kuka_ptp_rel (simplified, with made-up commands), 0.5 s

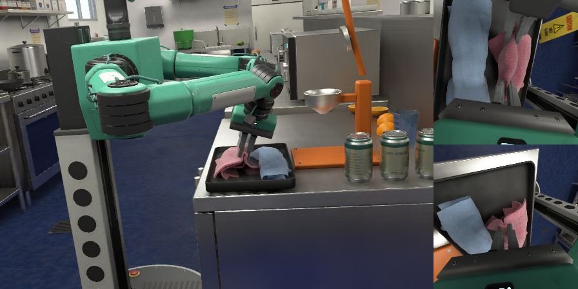R joints 84 70 -85 115 -69 91 -43, 441 -315 68, -31 27 -91, -95 -2 32, 8. L joints 83 -2 -85 87 102 -79 0, 436 -211 65, -32 -28 -91, -94 -1 33, 8. Torso joints 587. Base. Camera 490 -1460 408, -10 96 -26, 99 8 -8

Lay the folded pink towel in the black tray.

R: PTP_REL {A1 -2.25, A2 -3.71, A3 -1.02, A4 -5.85, A5 -1.05, A6 -0.34, A7 -2.35}
R: GRIP(30.0)
L: PTP_REL {A1 -2.15, A2 -0.41, A3 -0.36, A4 -4.87, A5 0.06, A6 -0.35, A7 -4.71}
L: GRIP(32.2)
